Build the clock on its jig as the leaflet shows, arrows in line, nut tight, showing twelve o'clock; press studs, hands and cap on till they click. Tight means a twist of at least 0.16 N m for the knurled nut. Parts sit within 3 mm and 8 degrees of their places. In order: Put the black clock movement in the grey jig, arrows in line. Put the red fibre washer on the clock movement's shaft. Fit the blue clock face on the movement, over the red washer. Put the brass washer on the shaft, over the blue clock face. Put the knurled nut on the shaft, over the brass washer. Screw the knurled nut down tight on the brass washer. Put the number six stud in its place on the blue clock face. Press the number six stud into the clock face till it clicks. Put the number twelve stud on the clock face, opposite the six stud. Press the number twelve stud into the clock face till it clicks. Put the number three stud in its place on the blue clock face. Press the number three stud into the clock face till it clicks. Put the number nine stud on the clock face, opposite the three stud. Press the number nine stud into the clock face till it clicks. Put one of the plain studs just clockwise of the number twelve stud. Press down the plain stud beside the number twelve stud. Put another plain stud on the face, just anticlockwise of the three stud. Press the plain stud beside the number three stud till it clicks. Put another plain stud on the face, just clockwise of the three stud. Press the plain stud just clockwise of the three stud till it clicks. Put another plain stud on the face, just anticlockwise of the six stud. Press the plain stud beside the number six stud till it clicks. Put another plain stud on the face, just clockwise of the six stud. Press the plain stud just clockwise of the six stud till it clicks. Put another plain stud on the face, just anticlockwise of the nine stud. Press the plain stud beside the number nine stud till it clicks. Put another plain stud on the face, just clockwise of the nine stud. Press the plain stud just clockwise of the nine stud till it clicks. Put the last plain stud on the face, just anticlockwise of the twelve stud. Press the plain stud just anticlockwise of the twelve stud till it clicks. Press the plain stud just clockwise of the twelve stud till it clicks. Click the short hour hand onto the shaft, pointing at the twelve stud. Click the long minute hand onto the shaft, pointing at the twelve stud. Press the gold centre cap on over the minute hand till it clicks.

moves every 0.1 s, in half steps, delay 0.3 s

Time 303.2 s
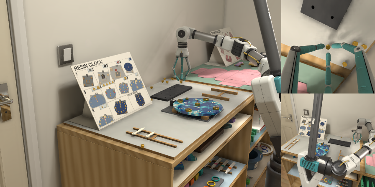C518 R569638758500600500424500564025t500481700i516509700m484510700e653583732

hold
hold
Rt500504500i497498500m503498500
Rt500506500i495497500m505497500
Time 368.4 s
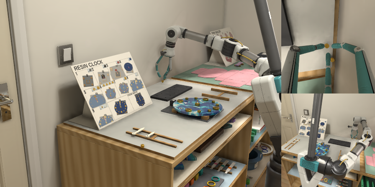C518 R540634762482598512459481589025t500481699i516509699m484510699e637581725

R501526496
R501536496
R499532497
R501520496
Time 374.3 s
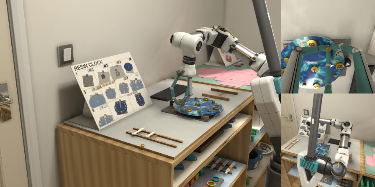C518 R552630619488599508458487590011t500489699i511506699m489506699e608560688

R502512497
R501510498
hold
hold
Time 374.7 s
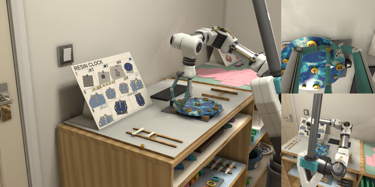C518 R552632619488599508458487590011t500489699i510506699m489506699e607561688

R499500497
hold
hold
Rt500504499i493497498m507496498
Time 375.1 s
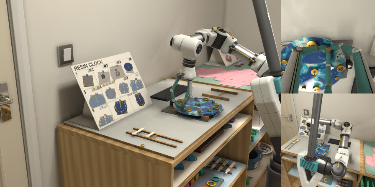C518 R552633619488599508458487590011t500489699i510506699m489506699e607562689

Rt500499500i500500501m501500500
Ri501500500m499500500
Rt500498500i501501500m499501500
Rt500498500i502501499m498501499
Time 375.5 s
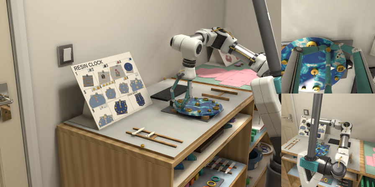C518 R552633619488599508458487590011t500489699i510507699m489506699e607562688

Rt500497500i502502500
Rt500495500i503502500m497502500
Rt500495500
hold
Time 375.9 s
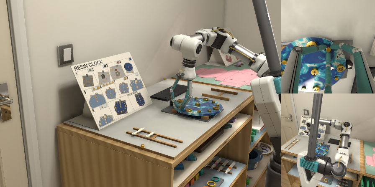C518 R552633619488599508458487590015t500487699i512507699m487507699e607562688

Rt500497501
hold
R501498498
R501490498
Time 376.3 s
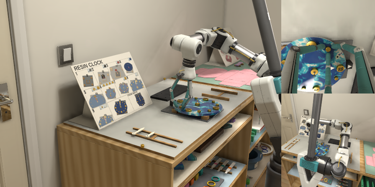C518 R552633619488599508458487590023t500483699i515509699m484509699e607562688

R500478500499500497500
R494472505496500495500
R490478515492500487500
R485492521488500482500i501500500
R487502523486500481500
R489510516490500486500
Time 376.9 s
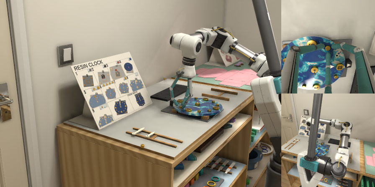C518 R552631619489599508458488590024t500481699i515509699m484509699e607561688

R494514508494500491500
R499518502
R499520497
R498524499
